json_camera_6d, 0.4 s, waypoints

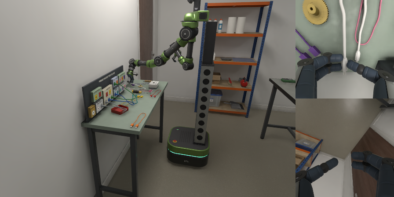R 385 -488 2526, -1 77 63, -96 17 -23, 27, tips 0 -22 130, 12 22 130, -12 21 131. L -193 -159 2114, -4 93 35, -32 32 -89, 6, tips 0 12 126, 12 -12 129, -12 -11 130. Base. Camera 1544, 0 -93 -37
{"right": {"position": [0.385, -0.488, 2.526], "rotation": [0.286, 0.609, -0.739, -0.958, 0.171, -0.230], "gripper": 0.027, "thumb": [0.000, -0.022, 0.130], "index": [0.012, 0.022, 0.130], "middle": [-0.012, 0.021, 0.131]}, "left": {"position": [-0.193, -0.159, 2.114], "rotation": [0.946, 0.153, -0.285, -0.320, 0.322, -0.891], "gripper": 0.006, "thumb": [0.000, 0.012, 0.126], "index": [0.012, -0.012, 0.129], "middle": [-0.012, -0.011, 0.130]}, "base": [0.000, 0.000, 0.000]}

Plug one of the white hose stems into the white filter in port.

{"right": {"position": [0.385, -0.488, 2.526], "rotation": [0.286, 0.610, -0.739, -0.958, 0.170, -0.230], "gripper": 0.026, "thumb": [0.000, -0.022, 0.130], "index": [0.012, 0.022, 0.131], "middle": [-0.012, 0.022, 0.131]}, "left": {"position": [-0.166, -0.299, 2.050], "rotation": [0.894, 0.352, -0.278, -0.379, 0.263, -0.887], "gripper": 0.000, "thumb": [0.000, 0.003, 0.121], "index": [0.012, -0.005, 0.126], "middle": [-0.012, -0.003, 0.125]}, "base": [0.000, 0.000, 0.000]}
